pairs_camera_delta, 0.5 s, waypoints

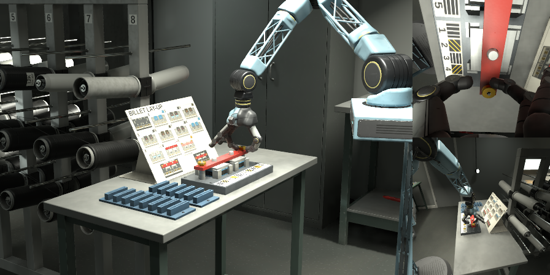R 142 51 2349, 0 97 23, -82 -13 55, 32, tips 0 -28 158, 30 125 157, 0 27 160, -30 125 157. Base. Camera 1509, 0 -98 -22

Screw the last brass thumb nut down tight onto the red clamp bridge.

position x=+6 y=-3 z=+19 rotation rx=-0.2 ry=-0.1 rz=-0.1 grip=+1 thumb thumb_x=+0 thumb_y=-1 thumb_z=+0 index index_x=+0 index_y=+1 index_z=-1 middle middle_x=+0 middle_y=-1 middle_z=+0 | base forward=+0 left=+0 turn_left=+0.0
